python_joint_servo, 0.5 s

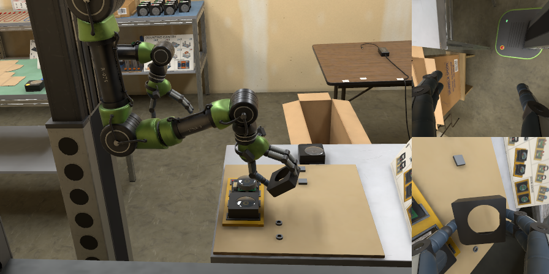R joints 3 -4 114 9 -109 13, 518 -227 1043, 64 -4 -76, 73 -27 63, 76, tips 0 -46 145, 12 47 146, -12 47 147. L joints 0 -57 145 0 -108 0, 136 220 1031, 34 0 -94, -94 0 -34, 126, tips 0 75 145, 12 -74 147, -12 -74 147. Torso joints 811. Base. Camera 489 -1396 1762, -13 88 -45, 99 11 -6
right.servo_j([0.048, -0.071, 1.991, 0.153, -1.901, 0.234])
right.gripper.move(0.076)
right.move_thumb(0.000, -0.046, 0.145)
right.move_index(0.012, 0.047, 0.146)
right.move_middle(-0.012, 0.047, 0.147)
left.servo_j([0.004, -0.991, 2.522, 0.001, -1.885, -0.007])
left.gripper.move(0.126)
left.move_thumb(0.000, 0.075, 0.145)
left.move_index(0.012, -0.074, 0.147)
left.move_middle(-0.012, -0.074, 0.147)
torso.move(0.811)
base.move(0.000, 0.000, 0.000)

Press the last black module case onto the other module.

right.servo_j([0.101, -0.093, 2.019, 0.600, -1.902, 0.952])
right.gripper.move(0.061)
right.move_thumb(0.000, -0.023, 0.141)
right.move_index(0.012, 0.026, 0.144)
right.move_middle(-0.012, 0.028, 0.145)
